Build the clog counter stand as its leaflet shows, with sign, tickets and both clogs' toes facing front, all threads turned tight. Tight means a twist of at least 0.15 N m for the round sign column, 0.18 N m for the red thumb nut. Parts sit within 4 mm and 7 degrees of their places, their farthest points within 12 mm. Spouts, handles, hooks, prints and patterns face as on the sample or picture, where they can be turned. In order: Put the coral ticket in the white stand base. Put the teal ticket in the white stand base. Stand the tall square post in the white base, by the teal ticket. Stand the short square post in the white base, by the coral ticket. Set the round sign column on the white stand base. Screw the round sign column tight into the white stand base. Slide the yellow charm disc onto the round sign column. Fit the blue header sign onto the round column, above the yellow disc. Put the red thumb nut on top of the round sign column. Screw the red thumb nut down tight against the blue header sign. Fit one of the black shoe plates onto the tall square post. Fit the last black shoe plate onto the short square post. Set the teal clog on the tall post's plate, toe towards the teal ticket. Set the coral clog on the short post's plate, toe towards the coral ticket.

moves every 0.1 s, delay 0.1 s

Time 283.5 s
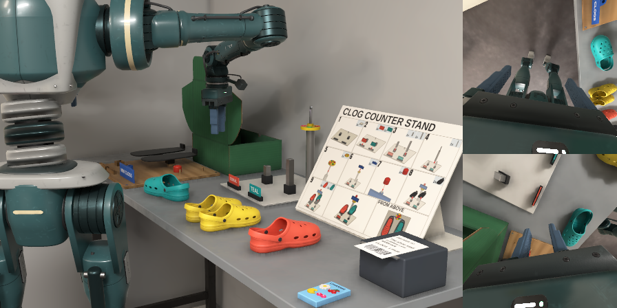C512 R486579710501600500459500409036e522502648 L379552676500600499600500501110e307483690

R436521519500518501500e470505553
R437521519500518500500e465506551
R437521519500518500500e459511549
R437522519501518501500e457515543
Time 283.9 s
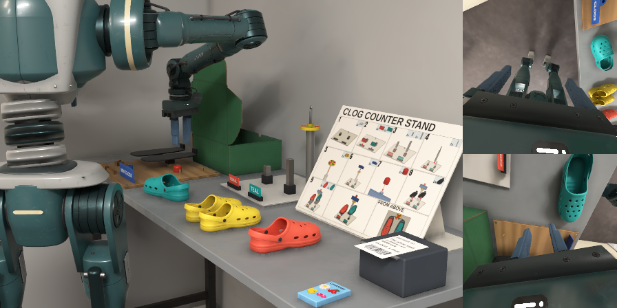C512 R459589718500600499437500422036e509504671 L379552676500600499600500501110e307483690

R438521519501517501500e454516538
R440520518500516500500e451517533
R448516516500514500500
R461513512500511500500
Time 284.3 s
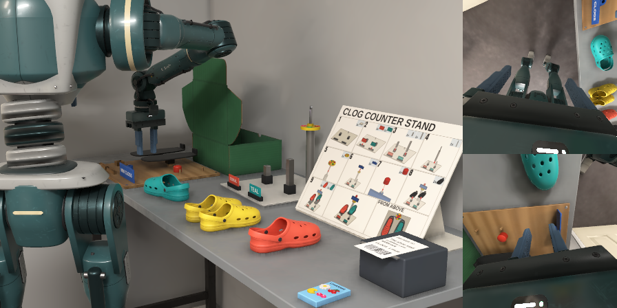C512 R432598726500600500420500441036e488511688 L379552676500600500600500501110e307483690

R479507507501507501500
hold
hold
hold
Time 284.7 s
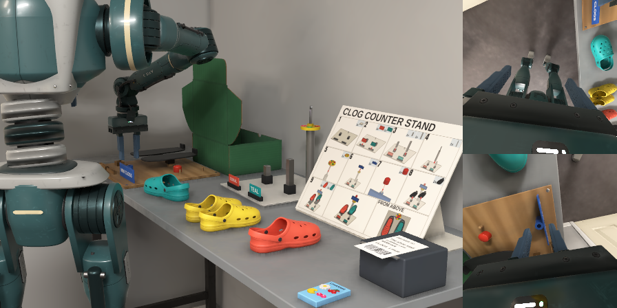C512 R421601729500600500413500450036e478515692 L379552676500600499600500501110e307483690

R500504501
R500510501500499499500
R501516500
R501519500
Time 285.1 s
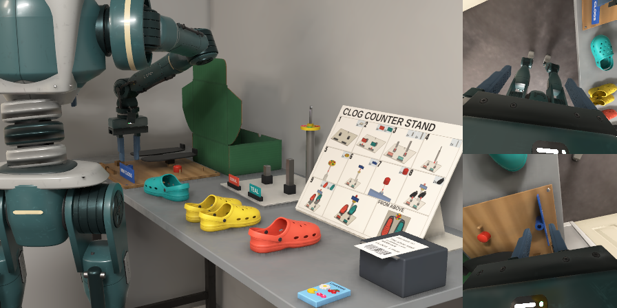C512 R421603729500600500414500449036e478516692 L379552676500600499600500501110e307483690

R500517500
R500513500
R500506500
R500502500
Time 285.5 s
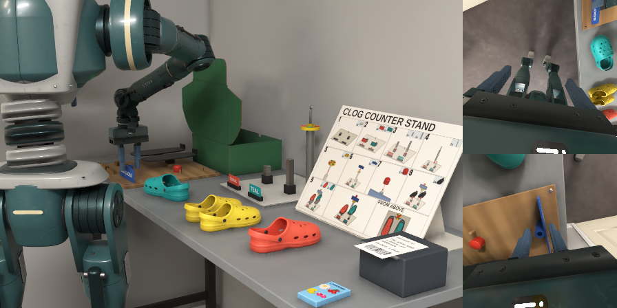C512 R421610729500600500414500449036e476520692 L379552676500600499600500501110e307483690

hold
R500500500500500500464
hold
hold
hold
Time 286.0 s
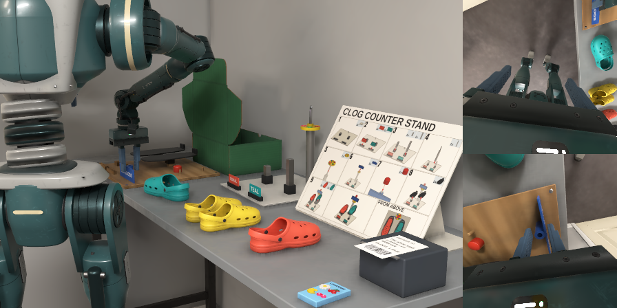C512 R421611729500600500414500449027e476520692 L379552676500600499600500501110e307483690

hold
hold
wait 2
R501485499
R505470497
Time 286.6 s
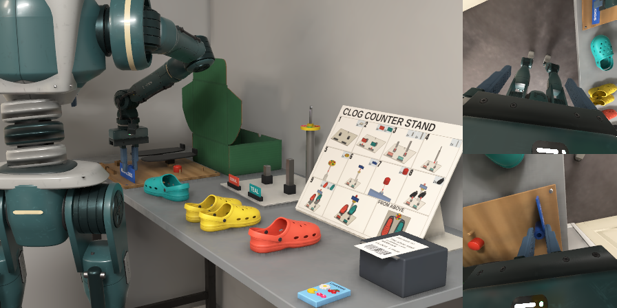C512 R421611729500600500414500449021e476520692 L379552676500600499600500501110e307483690

R519458492
R537455485499501499500
R548459480e548471474
R556469477e551475465
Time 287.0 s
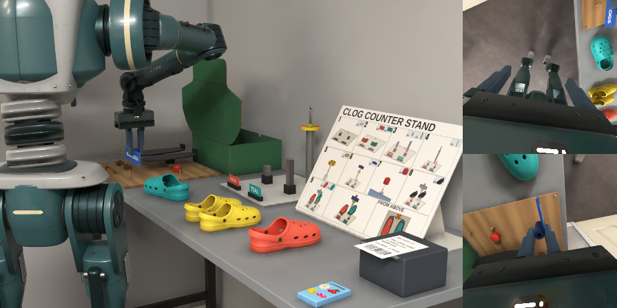C512 R429595726500600501414500449021e487510689 L379552676500600499600500501110e307483690

R560475475
R561478474
R562479474500501500500
R562479474
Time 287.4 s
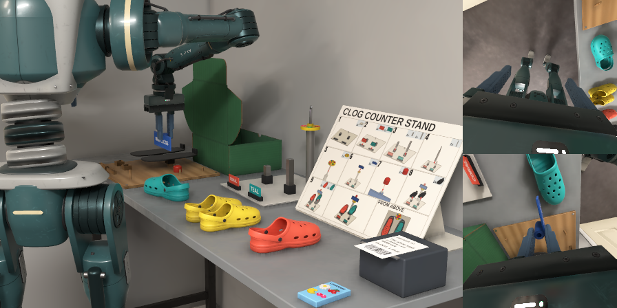C512 R453583716500600500413500450021e508502671 L379552676500600499600500501110e307483690

R562478475
R561478477
R563478483
R565478490499501499500
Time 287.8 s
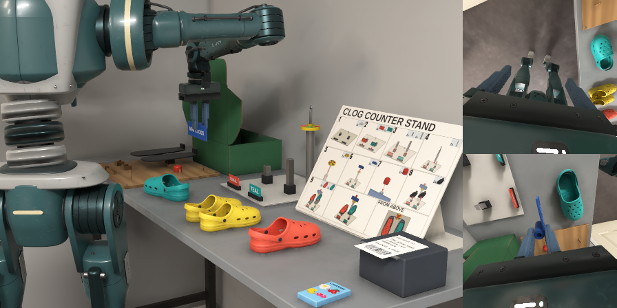C512 R480573706500600501413500451021e523501646 L379552676500600499600500501110e307483690

R566478498
R565479504
R566479507
R566478507
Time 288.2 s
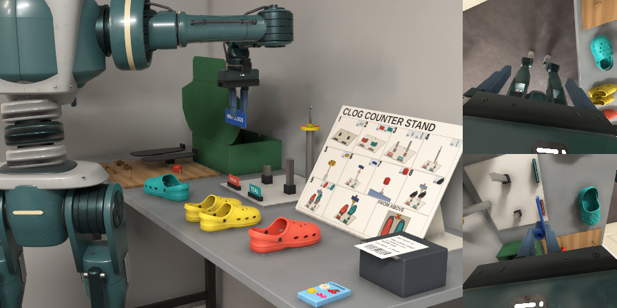C512 R508564704500600500413500451021e526502632 L379552676500600499600500501110e307483690

R566478507501501499500
R566478508
R565479508e496490520
R562480508e494487525
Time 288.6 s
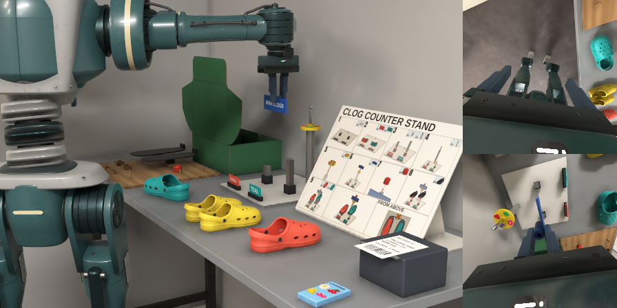C512 R536555707500600500412500452021e526501633 L379552676500600500600500501110e307483690

R551483506500501499500
R538487504
R521492503
hold
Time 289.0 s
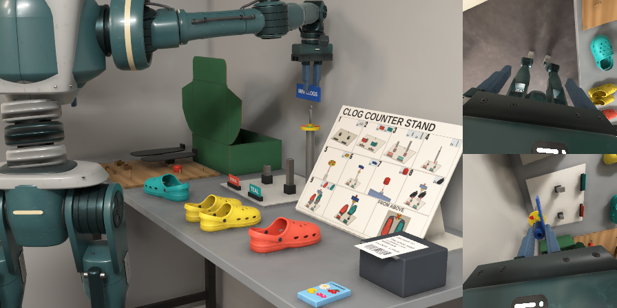C512 R558548710499600500412499453021e523497643 L379552676500600499600500501110e307483690

hold
hold
hold
hold
R497504507
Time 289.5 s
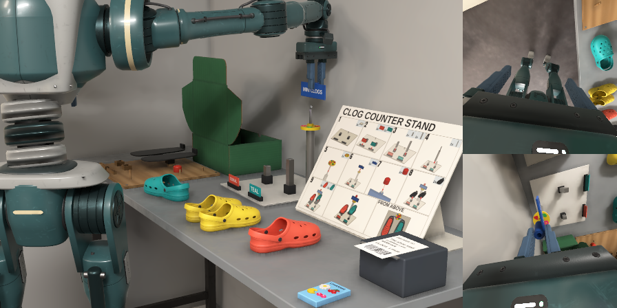C512 R560547710500600500412500453021e523496645 L379552676500600499600500501110e307483690

R494509513
R493512514
R494513510
R497513505
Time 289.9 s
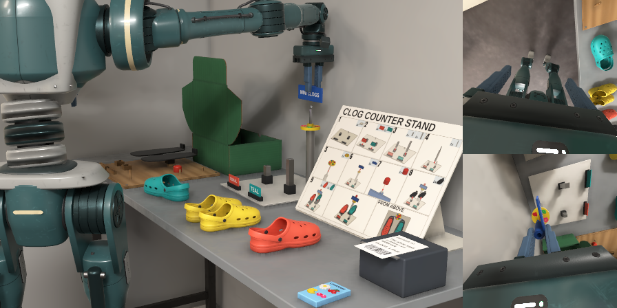C512 R558550714500600500412500453021e522497648 L379552676500600499600500501110e307483690

R499512501
R500507500
hold
R500500500
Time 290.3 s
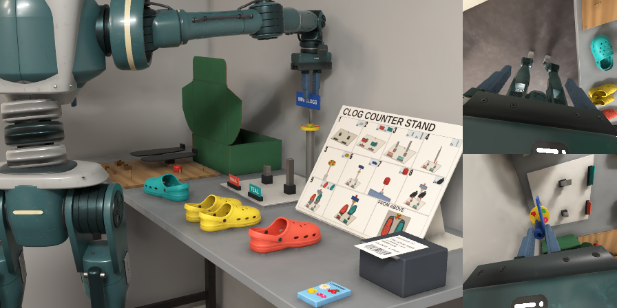C512 R557555715500600500412500453021e522498649 L379552676500600499600500501110e307483690

hold
R500501500
R500505500
R500509500499500499500
R500507500
hold
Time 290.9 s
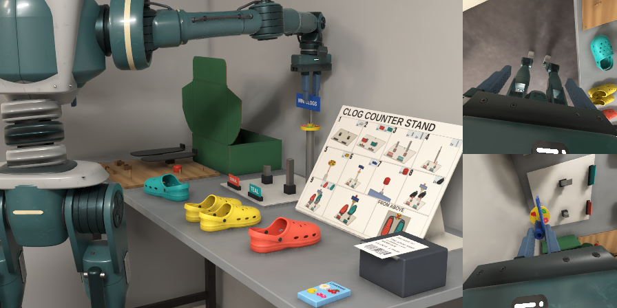C512 R557556716501600500412501453021e521498649 L379552676500600500600500501110e307483690

hold
R501504500500497501500
R502501500500495501500
R500501501500502500500
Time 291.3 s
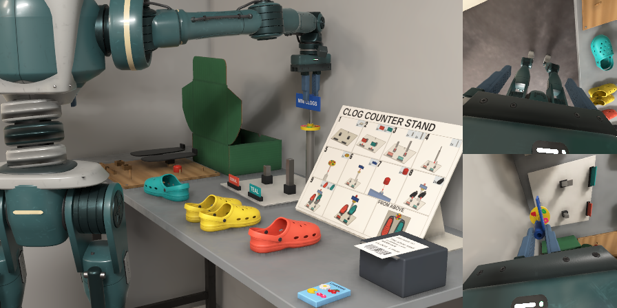C512 R557556716501600500413501451021e521498650 L379553676500600499600500501110e307483690

R498502501500510500500
R499502499500502500500
R500503498500491500500
R501504499500494500500
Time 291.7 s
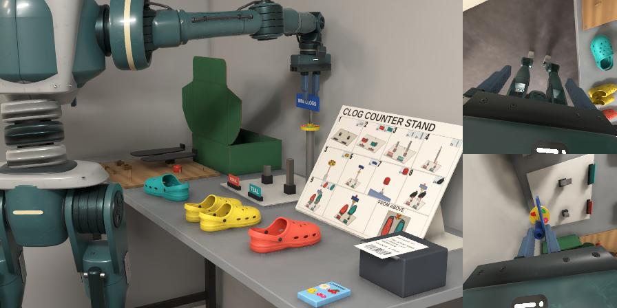C512 R557556715501600500412501453021e521498649 L379552676500600499600500501110e307483690

R501506500500503501500
hold
R501506500499502500500
hold
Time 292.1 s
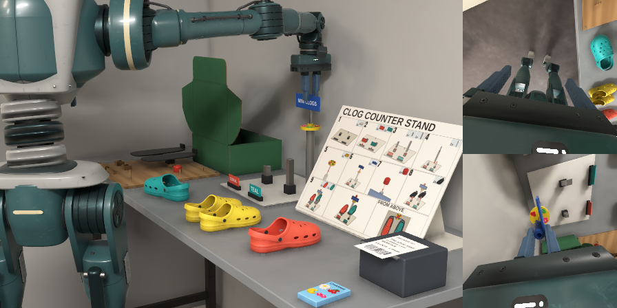C512 R557556715501600500412501453021e521498649 L379552675500600500600500501110e307483690

hold
R501503501500496500500
R501501502500494500500
R499501501500502500500
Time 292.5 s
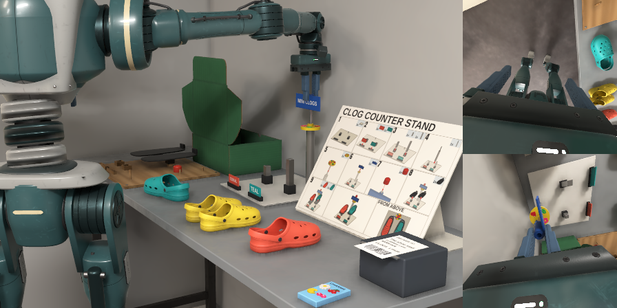C512 R557556716501600499413501450021e521498650 L379552675500600499600500501110e307483690

R498501500500510500500
R499500498500503500500
R501500497500492501500
R502501499500498501500
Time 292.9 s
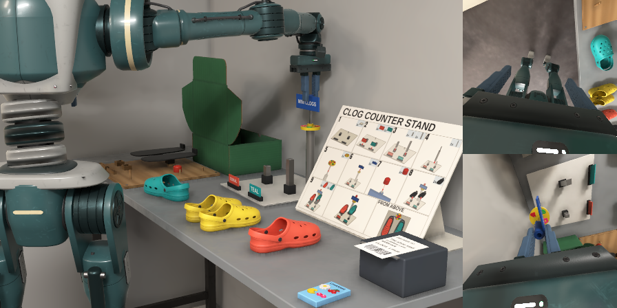C512 R557556715501600499412501453021e522499649 L379552676500600499600500501110e307483690

R503502501500509500500
R501502501500506500500
R499502501500497500500
R499502500
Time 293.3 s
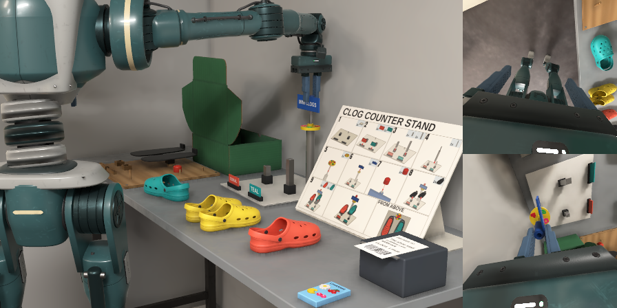C512 R557557715500600499410500456021e521499650 L379552676500600499600500501110e307483690

R499501500500498500500
R500500500
hold
R500502500
R500509500
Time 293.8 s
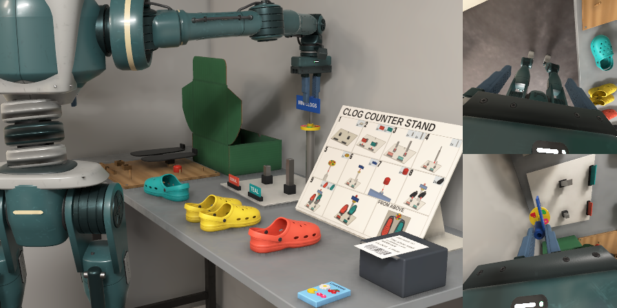C512 R557557715500600499411500453021e521499650 L379552676500600499600500501110e307483690

R500517500
R500521500
R500520500
R500513500
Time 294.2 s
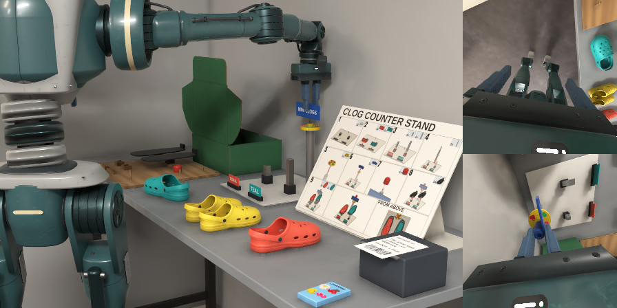C512 R557563715501600499412500453021e521501650 L379552676500600499600500501110e307483690

hold
hold
hold
R500500500
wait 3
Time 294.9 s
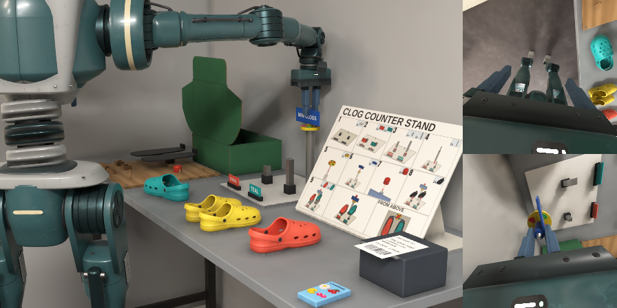C512 R557566715501600499412500453021e521502650 L379552676500600499600500501110e307483690

R500501500500500500515
hold
hold
hold
hold
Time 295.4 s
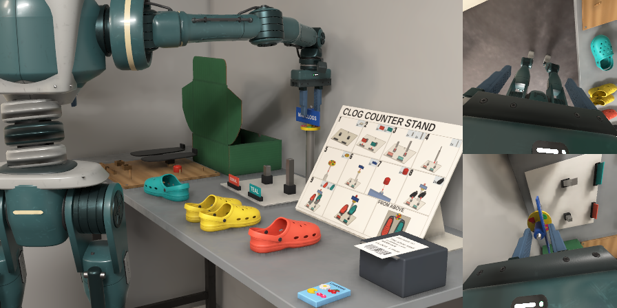C512 R557566715500600499412500453036e521502650 L379552676500600499600500501110e307483690

hold
R500485500
R496472500
R477473498
R456482496501500500510
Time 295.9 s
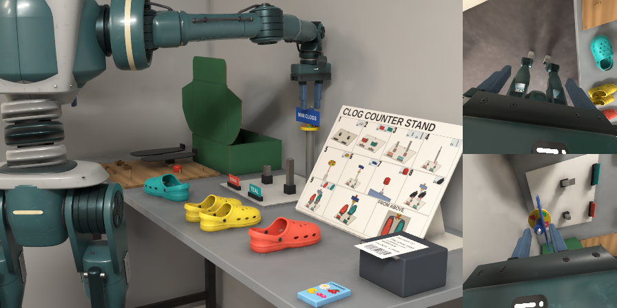C512 R556561715500600499412500453036e522500649 L379552676500600499600500501110e307483690

R442495495501501500500
R435508495
R432518495
R432522495
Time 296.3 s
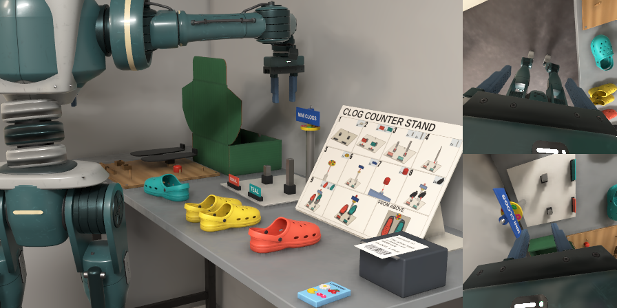C512 R534558713501600501411501454046e525500639 L379552676500600499600500501110e307483690

R433523495500501501500
R433523495
R433525495499501501500e496499517 Le500500500
R434526495e494498524
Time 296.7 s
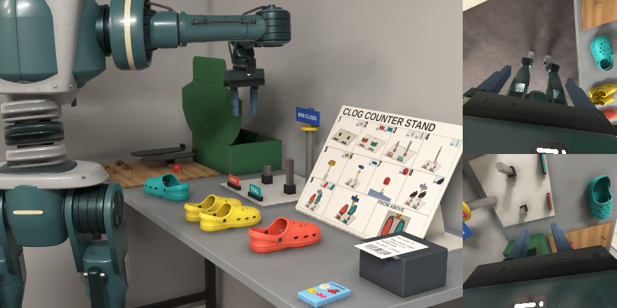C512 R505567711501600501411502455046e525502639 L379552676500600499600500501110e307483690

R437528500
R441532506500501501500
R451534523
R462533541
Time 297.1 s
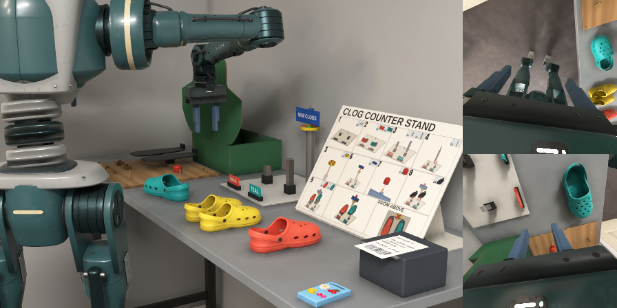C512 R478579711501600500410501456046e520503653 L379552676500600500600500501110e307483690

R470532553
R475531557e457515552
R477531558
R478530557501501500500
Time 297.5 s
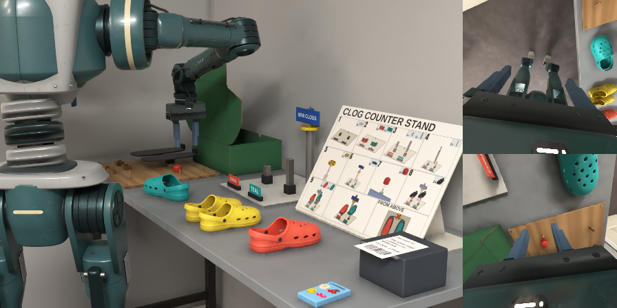C512 R464593731501600499410500456046e504509675 L379552676500600500600500501110e307483690

R482527547
R487523535
R494514520
hold
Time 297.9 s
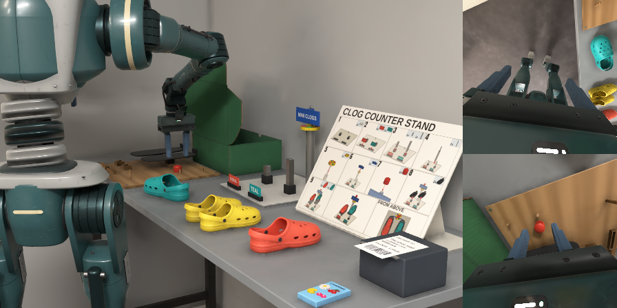C512 R455605750501600499410500457046e484519689 L379552676500600500600500501110e307483690

hold
hold
hold
hold
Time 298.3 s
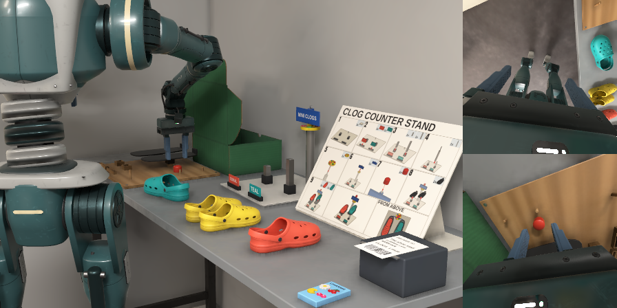C512 R455607752501600500410501457046e482520689 L379552676500600499600500501110e307483690

R501500501
hold
hold
R501504500
R501510500500500501500
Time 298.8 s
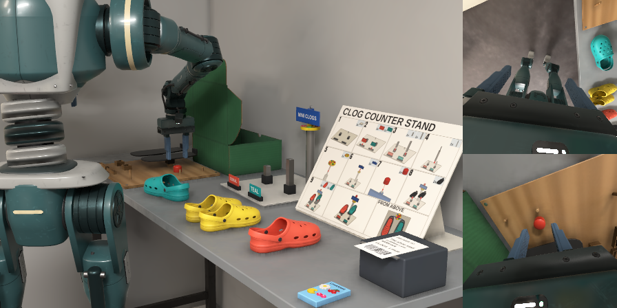C512 R455607752501600500410501457046e482520689 L379552676500600499600500501110e307483690

R501517500
R500521500
R500519500
R500514500
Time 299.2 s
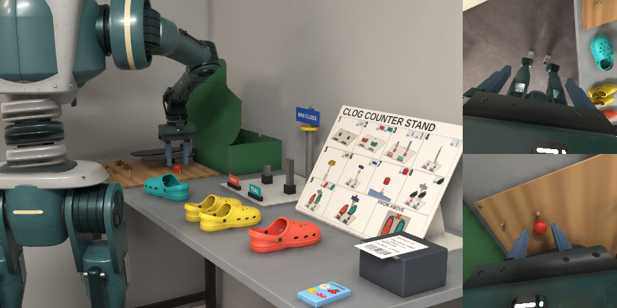C512 R455613752500600500410500457046e479524689 L379552676500600499600500501110e307483690

R500507500
hold
R500500500
hold
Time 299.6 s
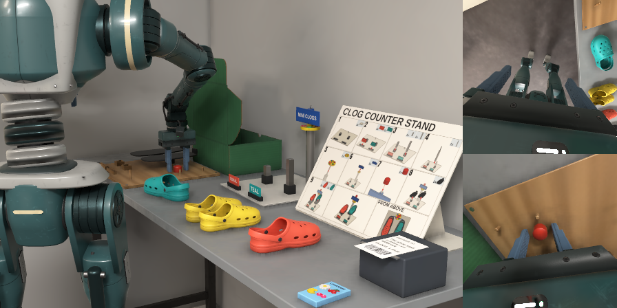C512 R455617752500600500410500457046e477526689 L379552676500600499600500501110e307483690

R500500500500500500460
R500500500500500500460
R500500500500500500460
R500500500500500500466
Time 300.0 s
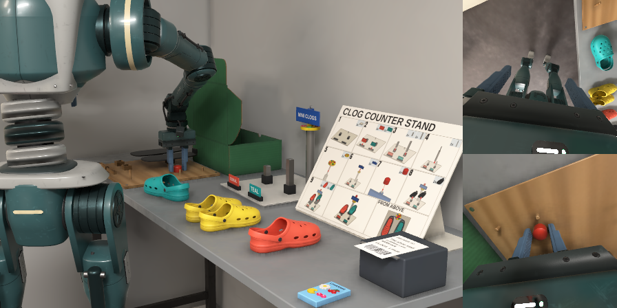C512 R455617752500600500410500457030e477526689 L379552676500600499600500501110e307483690

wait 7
R499500500
hold
hold
hold
R502486496500499500500
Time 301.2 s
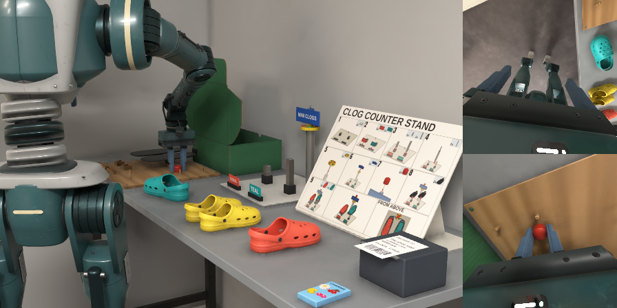C512 R455617752500600500410500457027e477526689 L379552676500600499600500501110e307483690

R505472489500496500500
R512463475500491500500
R517461460499487500500
R520459452499484500500
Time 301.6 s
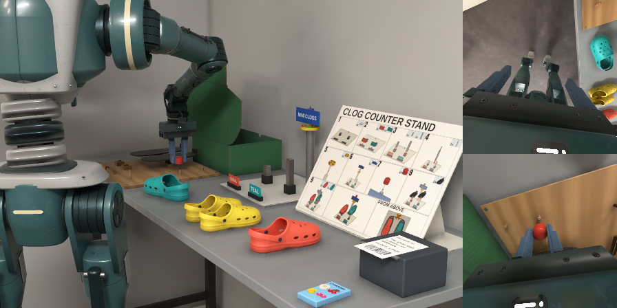C512 R457607747500600501413500451027e488519686 L379552676500600499600500501110e307483690

R521458448499481500500
R522458447499481500500
R524458447499481500500e538477453
R529456454499479500500
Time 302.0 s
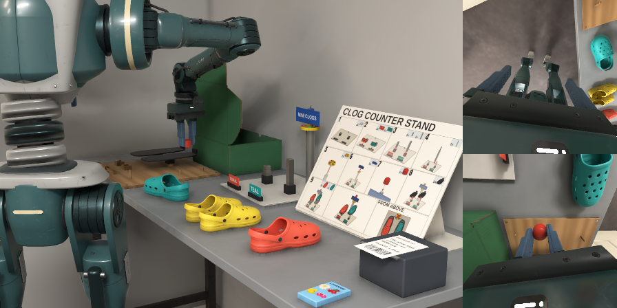C512 R466589726500600501428501430027e509507670 L379552676500600499600500501110e307483690

R536454464499477500500
R545454481499476499500
R552456496499475499500
R556457505499474500500
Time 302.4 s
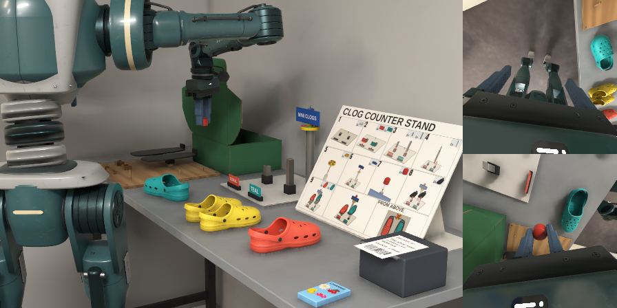C512 R482570711500600501454501411027e522501649 L379552676500600499600500501110e307483690

R558459508499473500500
R562469508500472499500
R566482509500470499500
R569493509500469499500
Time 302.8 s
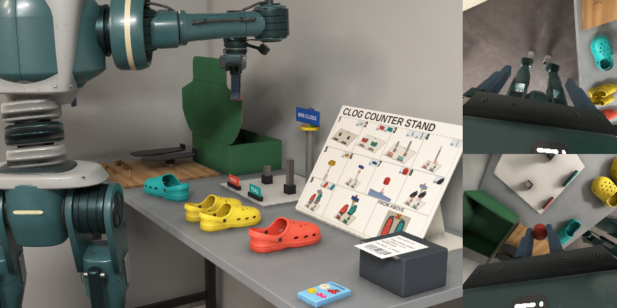C512 R506553714500600500493500400027e524499641 L379552676500600499600500501110e307483690

R570501510501468499500e497495508
R569505510501469499500e496496516
R565504509501471499500e493496521
R553505507500476499500e491499523
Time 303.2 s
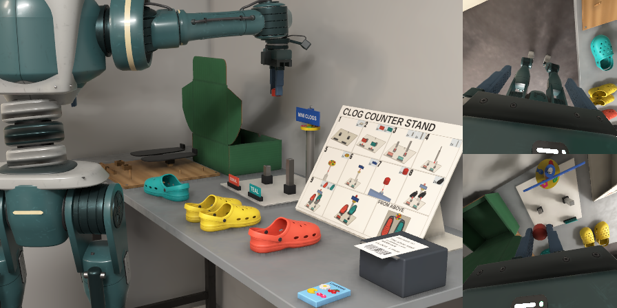C512 R536552718499600500538500407027e523498644 L379552676500600500600500501110e307483690

R539503506501482498500
R521502504500490498500
R508500502500496499500
hold
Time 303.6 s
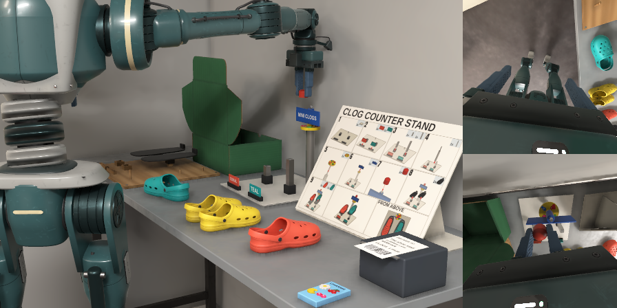C512 R553553720500600500561500421027e520498653 L379552676500600499600500501110e307483690

hold
R505504494
R509508489
R511511488
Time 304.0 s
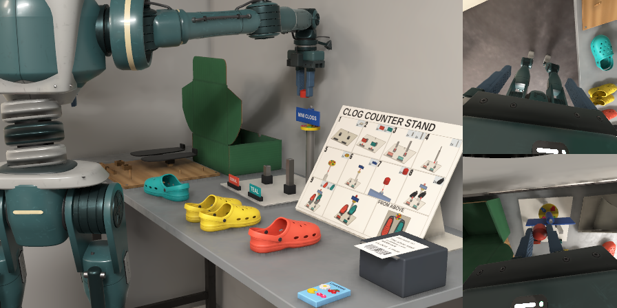C512 R554554720500600500562500421027e520498653 L379552676500600499600500501110e307483690

R508512491
R505512494499500500500
R501510498
R500506500
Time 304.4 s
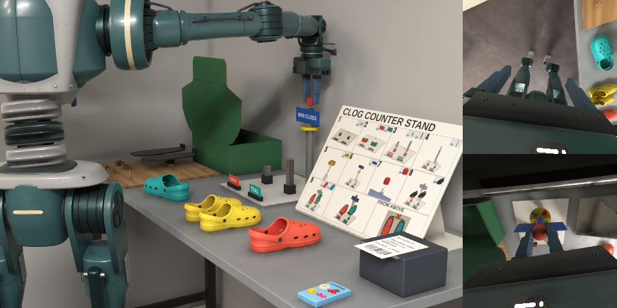C512 R557559716500600499562500421027e521500650 L379552676500600499600500501110e307483690

hold
hold
R500501500500521500508
R500501500500542500500
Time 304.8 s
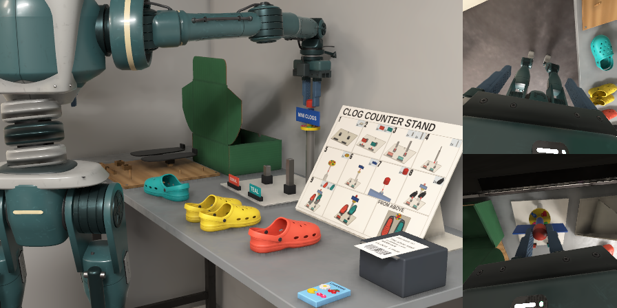C512 R557560716500600499562499421027e521500651 L379552676500600499600500501110e307483690

R500501500500551500500
R500501500500549500500
R500501500500537500500
R500501500500524500500
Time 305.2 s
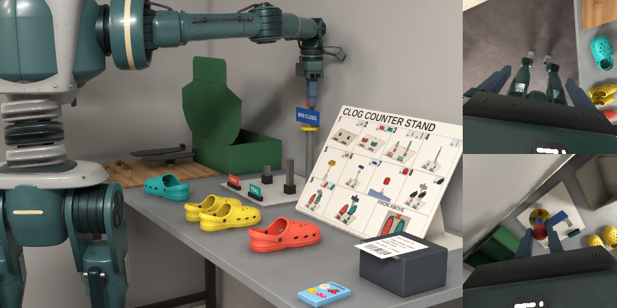C512 R557560716500600499500499400027e521500651 L379552676500600499600500501110e307483690

R500501500500518500500
R500501500500517500500
R500501500500517500500
R500501500500519500500
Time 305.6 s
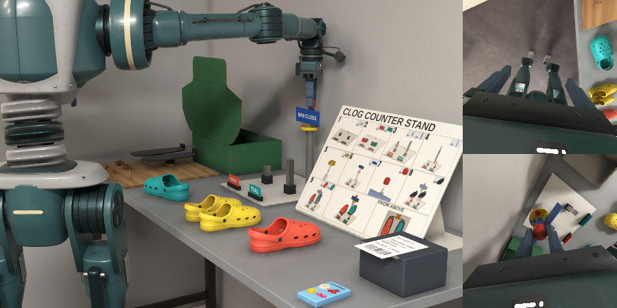C512 R557560715500600499468499405027e521500650 L379552676500600499600500501110e307483690

R500501500500530500500
R500501500500541500500e499496500
R500501500500536500500
R500500500500524500500
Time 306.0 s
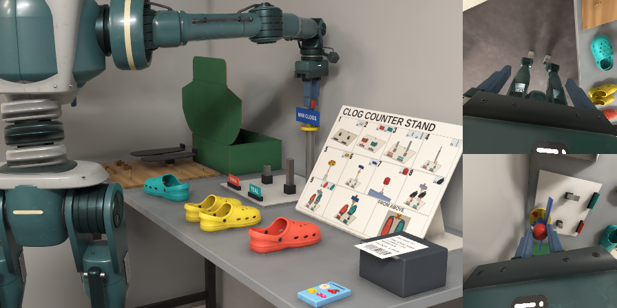C512 R557560715500600499431500427027e521500650 L379552676500600499600500501110e307483690

R500500500500518500500
R500500500500517500500
R500500500500516500500
R500500500500511500510
